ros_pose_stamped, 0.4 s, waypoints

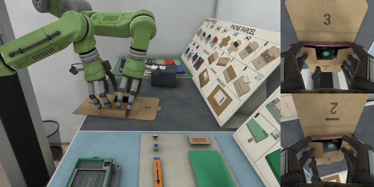R 372 -13 866, 21 19 -96, -4 98 19, 75, tips 19 -46 146, 18 46 147, -18 46 147, -18 -42 146. L 446 7 859, -21 -3 -98, 1 -100 3, 117, tips 18 66 147, 18 -66 147, -18 -62 148, -18 66 147. Base. Camera 604 -586 1160, -17 89 -42, 98 18 -2
right_pose: {position: {x: 0.3717, y: -0.0131, z: 0.8662}, orientation: {x: -0.012, y: 0.990, z: 0.097, w: 0.105}}
right_gripper: {position: 0.0752}
right_thumb: {thumb_x: 0.0186, thumb_y: -0.0456, thumb_z: 0.1462}
right_index: {index_x: 0.0184, index_y: 0.0456, index_z: 0.1465}
right_middle: {middle_x: -0.0184, middle_y: 0.0457, middle_z: 0.1467}
right_ring: {ring_x: -0.0184, ring_y: -0.0420, ring_z: 0.1457}
left_pose: {position: {x: 0.4459, y: 0.0066, z: 0.8589}, orientation: {x: 0.994, y: 0.002, z: -0.107, w: 0.013}}
left_gripper: {position: 0.1165}
left_thumb: {thumb_x: 0.0180, thumb_y: 0.0661, thumb_z: 0.1471}
left_index: {index_x: 0.0184, index_y: -0.0664, index_z: 0.1469}
left_middle: {middle_x: -0.0184, middle_y: -0.0625, middle_z: 0.1476}
left_ring: {ring_x: -0.0184, ring_y: 0.0660, ring_z: 0.1465}
base: {forward: 0.0000, left: 0.0000, turn_left: 0.000}

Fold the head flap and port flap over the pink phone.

right_pose: {position: {x: 0.3220, y: -0.0060, z: 0.8688}, orientation: {x: -0.011, y: 0.986, z: 0.067, w: 0.153}}
right_gripper: {position: 0.0461}
right_thumb: {thumb_x: 0.0186, thumb_y: -0.0293, thumb_z: 0.1312}
right_index: {index_x: 0.0184, index_y: 0.0334, index_z: 0.1329}
right_middle: {middle_x: -0.0184, middle_y: 0.0326, middle_z: 0.1330}
right_ring: {ring_x: -0.0184, ring_y: -0.0316, ring_z: 0.1310}
left_pose: {position: {x: 0.4457, y: 0.0077, z: 0.8570}, orientation: {x: 0.995, y: 0.000, z: -0.104, w: -0.002}}
left_gripper: {position: 0.1161}
left_thumb: {thumb_x: 0.0181, thumb_y: 0.0662, thumb_z: 0.1470}
left_middle: {middle_x: -0.0184, middle_y: -0.0677, middle_z: 0.1464}
left_ring: {ring_x: -0.0184, ring_y: 0.0663, ring_z: 0.1465}
